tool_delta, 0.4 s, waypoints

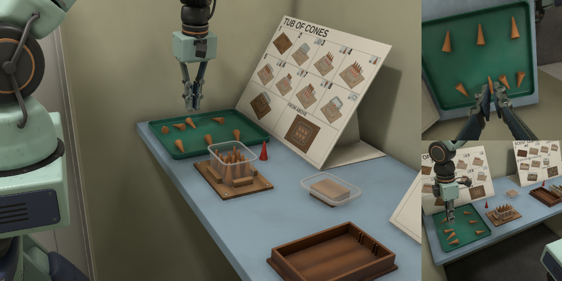R -47 396 1094, -5 99 9, -89 -1 -46, 8. Camera 476, 0 42 91, 100 0 0

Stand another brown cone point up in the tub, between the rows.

R487498510500499500501
